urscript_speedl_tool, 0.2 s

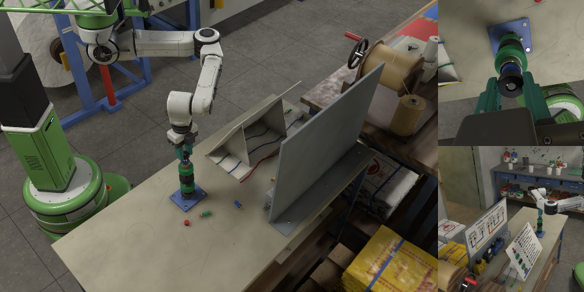R -121 979 920, 0 100 0, -71 0 -70, 31. Base. Camera 1231, 0 72 70, 100 0 0

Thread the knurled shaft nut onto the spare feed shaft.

speedl(in_tool([0.002, -0.003, 0.022, 0.00, 0.00, 0.00]), a=5)
rq_move(252)
set_base([0.000, 0.000, 0.00])
